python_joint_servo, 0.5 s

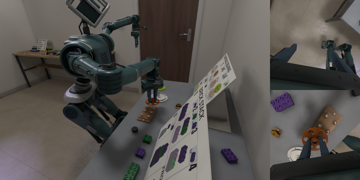R joints 88 51 -94 114 -93 86 -54, 413 -203 78, 0 -1 -100, -89 -46 1, 24. L joints 27 108 -6 116 115 -102 23, 299 424 275, 0 0 -100, 0 -100 0, 110. Torso joints 304. Base. Camera 384 -884 490, -9 89 -46, 100 7 -6
right.servo_j([1.533, 0.895, -1.634, 1.989, -1.630, 1.504, -0.948])
right.gripper.move(0.024)
left.servo_j([0.470, 1.893, -0.102, 2.028, 2.007, -1.775, 0.410])
left.gripper.move(0.110)
torso.move(0.304)
base.move(0.000, 0.000, 0.000)

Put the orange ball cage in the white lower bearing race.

right.servo_j([1.526, 0.489, -1.600, 1.702, -1.614, 1.534, -0.839])
right.gripper.move(0.001)
left.servo_j([0.471, 1.892, -0.103, 2.028, 2.007, -1.775, 0.409])
